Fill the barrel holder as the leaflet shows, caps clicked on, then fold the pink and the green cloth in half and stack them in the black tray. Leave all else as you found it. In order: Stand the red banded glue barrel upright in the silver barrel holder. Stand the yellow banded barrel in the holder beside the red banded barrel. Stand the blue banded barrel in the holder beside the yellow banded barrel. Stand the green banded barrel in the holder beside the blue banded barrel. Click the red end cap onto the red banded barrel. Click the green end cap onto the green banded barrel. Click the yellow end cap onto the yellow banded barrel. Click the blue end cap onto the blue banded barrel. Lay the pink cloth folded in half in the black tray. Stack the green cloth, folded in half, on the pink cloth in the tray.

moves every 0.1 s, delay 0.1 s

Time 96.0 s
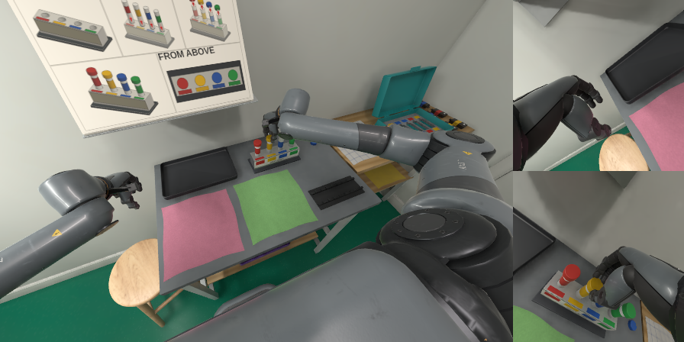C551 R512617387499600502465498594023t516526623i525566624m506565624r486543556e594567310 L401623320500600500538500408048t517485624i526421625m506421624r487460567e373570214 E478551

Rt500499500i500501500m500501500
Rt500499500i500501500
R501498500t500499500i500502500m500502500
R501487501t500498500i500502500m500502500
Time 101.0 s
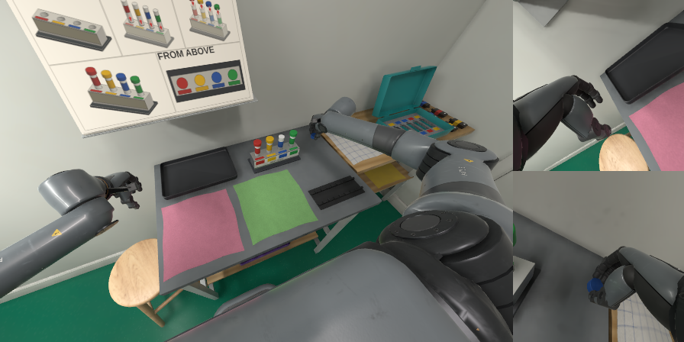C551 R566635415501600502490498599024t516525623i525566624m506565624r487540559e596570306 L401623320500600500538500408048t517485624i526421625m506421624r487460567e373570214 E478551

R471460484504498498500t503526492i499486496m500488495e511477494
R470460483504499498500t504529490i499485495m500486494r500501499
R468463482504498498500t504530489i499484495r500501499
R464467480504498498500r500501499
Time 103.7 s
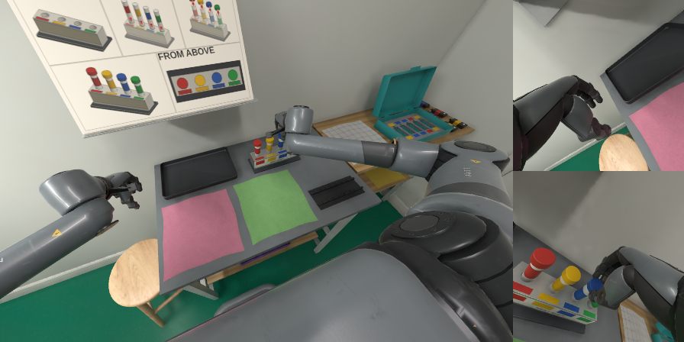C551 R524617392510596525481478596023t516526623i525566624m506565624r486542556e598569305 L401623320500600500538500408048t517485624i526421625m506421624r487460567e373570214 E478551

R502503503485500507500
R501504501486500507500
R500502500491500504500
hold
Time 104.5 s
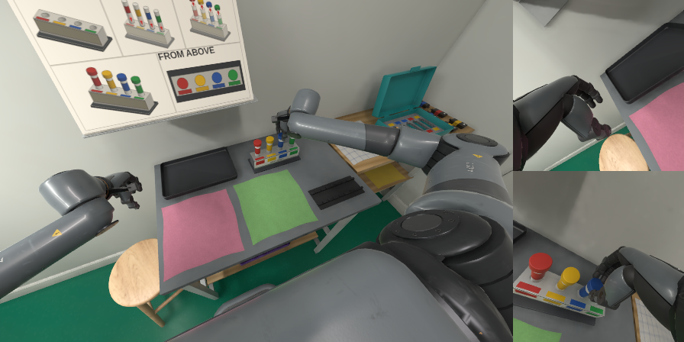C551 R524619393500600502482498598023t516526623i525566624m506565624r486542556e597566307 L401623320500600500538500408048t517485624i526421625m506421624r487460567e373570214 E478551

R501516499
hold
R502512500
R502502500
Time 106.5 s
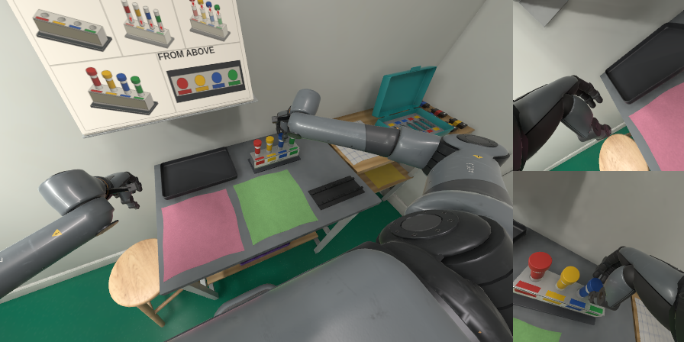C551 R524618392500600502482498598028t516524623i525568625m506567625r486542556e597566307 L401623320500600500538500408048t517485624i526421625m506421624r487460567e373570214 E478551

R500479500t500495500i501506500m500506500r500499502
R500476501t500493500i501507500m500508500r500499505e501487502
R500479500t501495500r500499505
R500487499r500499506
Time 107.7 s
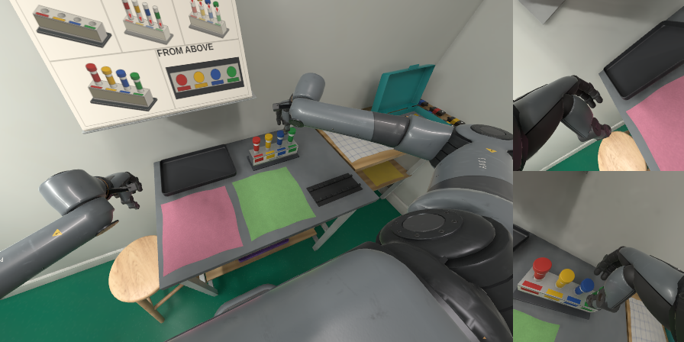C552 R524609392500600501482499598042t517517623i526576625m506576625r487540567e598561307 L401624320500600499538499408048t517485624i526421625m506421624r487460567e373570214 E478551

B469500500
B485500500
hold
hold
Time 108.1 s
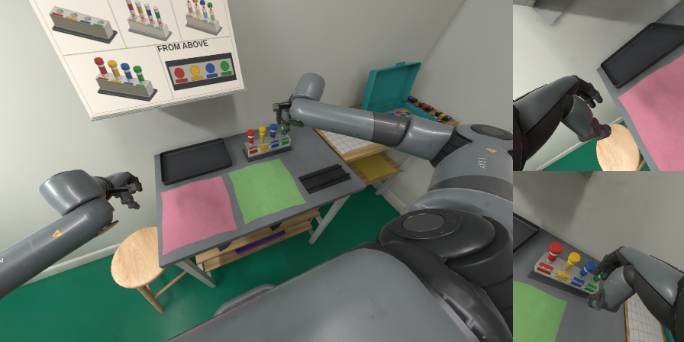C551 R524607393499600503482497598042t517517623i526576625m506576625r487540567e597561309 L401623321499600501538501408048t517485624i526421625m506421624r487460567e372571216 E478551

hold
hold
hold
hold
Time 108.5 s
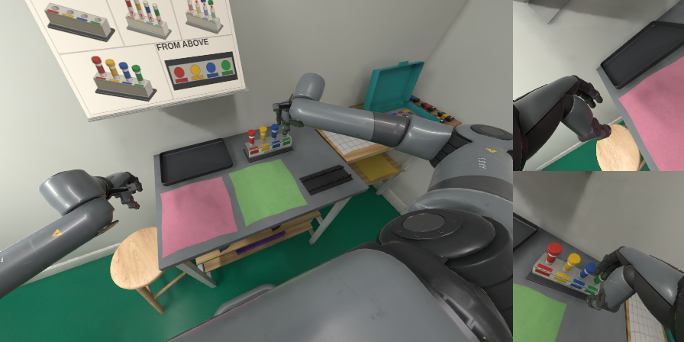C551 R524608392500600502482498598042t517517623i526576625m506576625r487540567e598561308 L401623321500600500538500408048t517485624i526421625m506421624r487460567e372570215 E478551

hold
R491506493t500498500i500503500m500503500 L502504501
R482510482500499500500t500497500 L506506498
R474513474500497500500 L510509496500501500500
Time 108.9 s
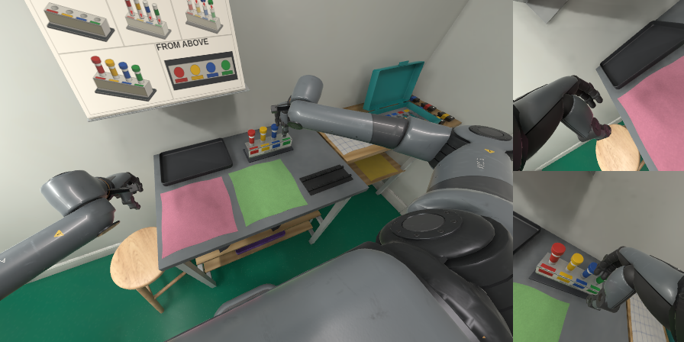C551 R522610390500600502481498598044t517516623i526577625m506577625r487540567e598562307 L402624320500600500538500408048t517485624i526421625m506421624r487460567e373571214 E478551

R469517470500497500500 L512512497
R467519468500497500500 L514515498
R466520468499497500500 L515517498500501500500
R466519468499497500500 L516518497
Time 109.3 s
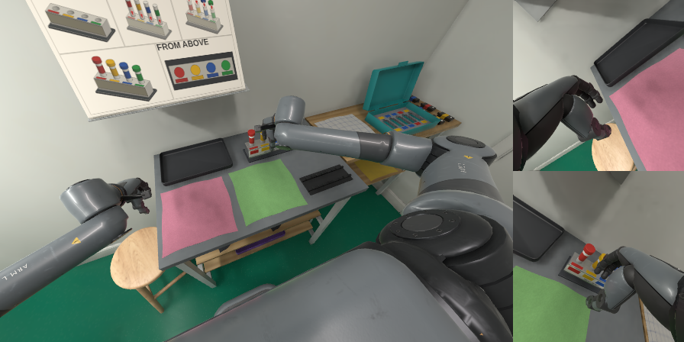C551 R508617377500600502477498597048t517515623i526579625m506579625r487540567e595568308 L407630319500600500537500407048t517485624i526421625m506421624r487460567e374575215 E478551

R466518467e485519506 L516518496
R467518467500498500500e483518506 L515517496500501500500
R466518468500497500500 L514517496
R466519468499497500500 L511515497499501501500
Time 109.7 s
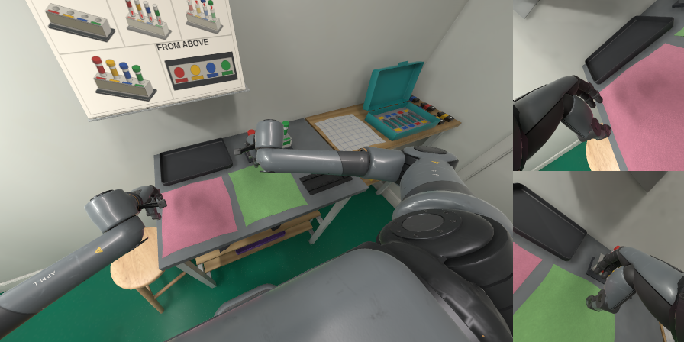C551 R494626363500600502474499597048t517515623i526579625m506579625r487540567e588577311 L414638318499600500536500407048t517485624i526421625m506421624r487460567e376581216 E478551

R467519467499497500500 L508514498
R467519467500497500500 L505513499500500500500
R467519468500497500500e474520502 L503512499
R467519468499497500500e473518502 L500511500
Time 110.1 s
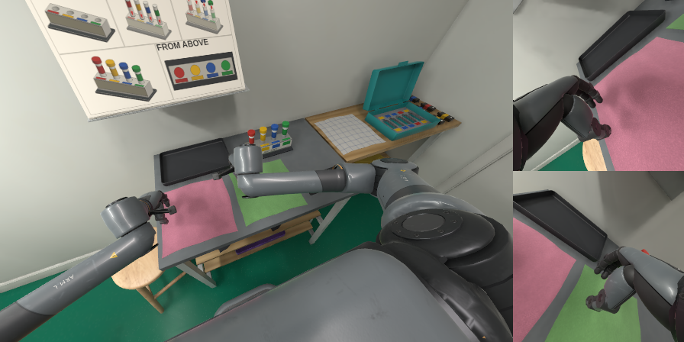C551 R479634349500600501470499595048t517515623i526579625m506579625r487540567e578588312 L417644317499600499536500407048t517485624i526421625m506421624r487460567e379586217 E478551

R468519470499497500500e473518500 L500510500
R476520477e479516497 L501508500
R485521485500499501500e487512496 L500507500
R493520492 L500506500
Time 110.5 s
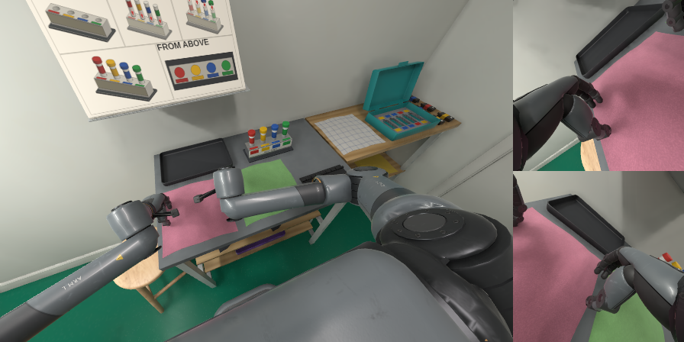C551 R467643337500600500467500594048t517515623i526579625m506579625r487540567e567595312 L417648317499600499536500407048t517485624i526421625m506421624r487460567e380588217 E478551

R498518497 L500505500
R500515499 L500505500
R500512501 L500507499
R500507501
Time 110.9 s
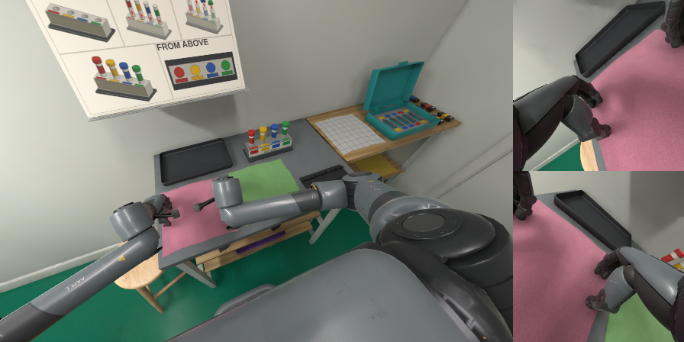C551 R465650336500600501466499594048t517514623i526578625m506578624r487540567e565599310 L417649318499600500536501407047t517485624i526422625m506422624r487460567e380589217 E478551

R501507500i500501500
Rt500501501i500501500m500501501
hold
Rm500502501 L500507500t500501500
R501510501 L500509500m500499501
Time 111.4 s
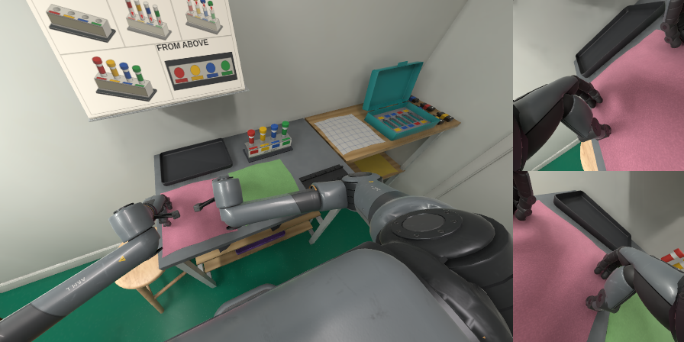C551 R465650337499600501467499594048t517514624i526579625m506578624r487540567e565599310 L417649318498600501536501407047t517485623i526421625m506421624r487460567e380589217 E478551

R501512501 L500511500
hold
L500512500
hold
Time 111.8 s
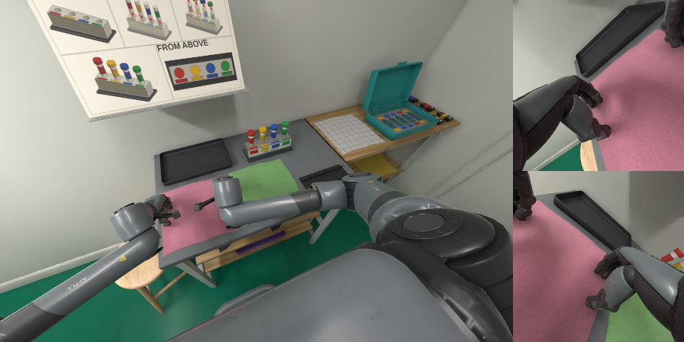C551 R465650337499600500467499594048t517515624i526579625m506579624r487540567e564599311 L417650318498600501536502407048t517486623i526422624m506422624r487460567e380589218 E478551

Lt500501501m500498501
L500511500
R500508501m500502501 L500507499i500499501
R501504501t500503500i500497500m500498501 L500504499500501500500t500498500i500502500m500502500
R501503500t500508500i499492500m500492500 L500504499t500493500i499508500m500509500
R501503499t500512500i499488500m500488500 L501504498t500488500i499512500m500512500
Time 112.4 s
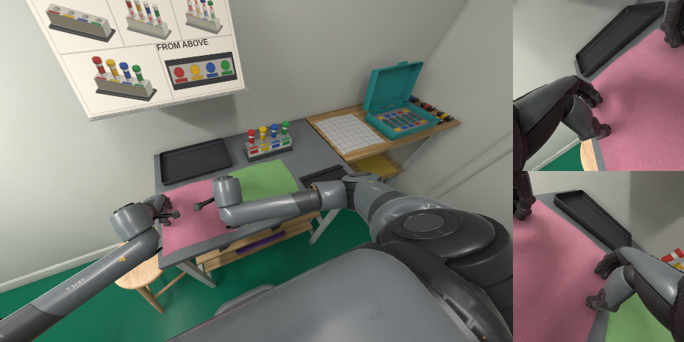C551 R465649336500600500467500594048t517515624i526579625m506578624r487540567e565599310 L417649318498600501535502407047t517485624i526421625m506421625r487460567e380589217 E478551

R502503497t500512500i499488500m500497500 L501503497i499512500m500512500e499497499
R502503497499500499500t500500499i499488500m500503500 L500504496t500487500i499513500m500513500
R502504499t501507498i500497499m500496499 L500504497t501492499i500506499m500504499r500500499
R502503499t502518495i500494497m500487497r500500497 L500504497t502479494i499511496m500509496r500500497
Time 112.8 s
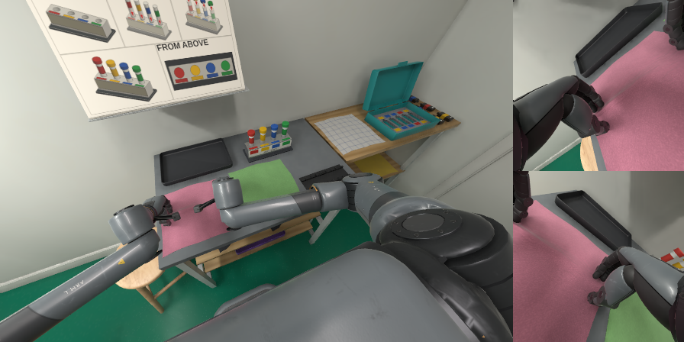C551 R466650335500600500466500594030t516523624i525564625m506573625r487540567e565599310 L418649316498600501535501406027t516477625i525433625m506435625r487460567e379588216 E478551

R502503497t503530491i499489495m500482495 L500504497t504467488i499518494m500514493
R502502497t503527490i499488496m500484494r500500497 L500503498t504467487i499516495m500515494r500500497
R502501497t502518493i499491497m500489496r500500497 L501501498t502481492m500509497r500500497
R502500497i499491498m500492498r500500497 L501501496t502482492i499511496m500508497r500500497
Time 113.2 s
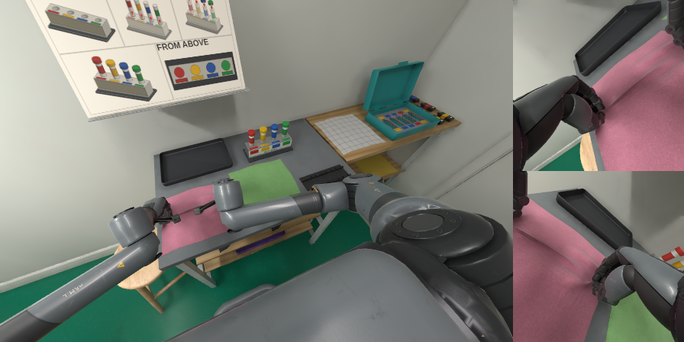C551 R466650334500600500466501594000t518542619i525557622m506559621r487541564e566599309 L418650315498600501535501406000t518459620i524444623m506446621r487460564e380588215 E478551

R502500497t501515494i499489497m500492498r500500497 L502502495t502481491i499512496m500508497r500500497
R501500497t501516493i499487496m500491497r500500497 L502502495t502482492i499513496r500500497
R501501497t502518492i499486495m500490496 L501502496t502484493i499512496m500508497
R501501497m500489496r500501497 L501502496t501486495i499511497m500506498r500499497
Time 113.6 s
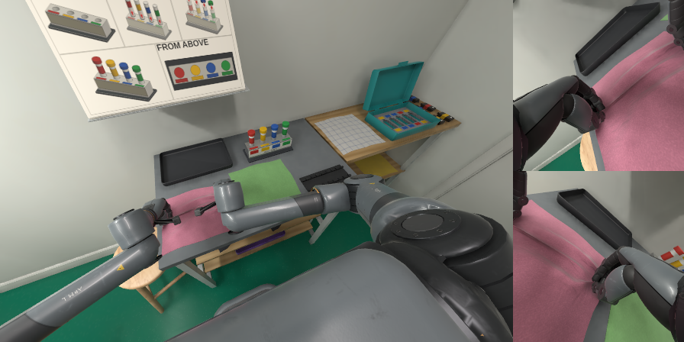C551 R467650333500600500466500594000t519542620i524558623m506557622r487541560e566600308 L418650314498600501535502406000t518458620i524444623m506447622r487460560e380588214 E478551

R502501497i499486495 L501502495t501490497i499509498m500505499
R502501497t501516493m500492497 L501502495t500493498i499508498m500503499
R501501497t500514494i499487496m500495498r500501499 L501503496t500495499i499507499m500502500r500499499
Rt500512496i499489497m500496499 Lt499497500i500505499m500501500
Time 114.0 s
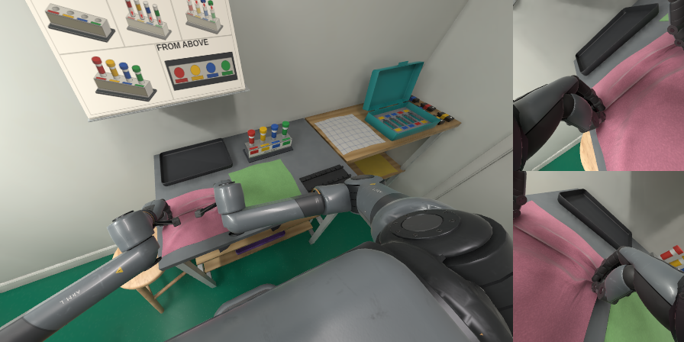C551 R467650332500600500466500594000t519543620i524557624m506553621r487542557e567600308 L419649313498600501535502406000t518459622i524444624m506448623r487459557e380588213 E478551

Rt500509497i499490497m500497499r500501499 Lt499499500r500499500
Rt499506499i499492498m500498500 Lt499499500r500500501
Rt499504499i499493498m500499500 Lr500500503
Rt499505499i499492498 L500503499t500494498i499506498m500502499
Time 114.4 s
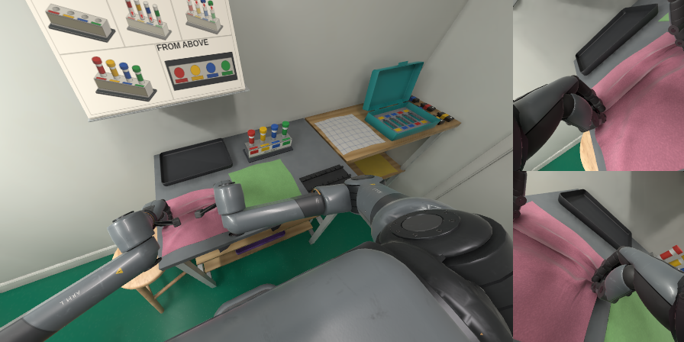C551 R467650331500600500466500594000t519542621i524556625m506553622r486543556e567600308 L419649313498600501535502406000t517462623i524444625m506448623r487458557e380588213 E478551

R500501500t500506498m500498499 L500501499t501489496i499508497m500504498r500500501
R500497500 L500498499r500500498
R500493500t500507497i499492497e501496504 L500494499
R500486501e501494506 L500486499r500499498
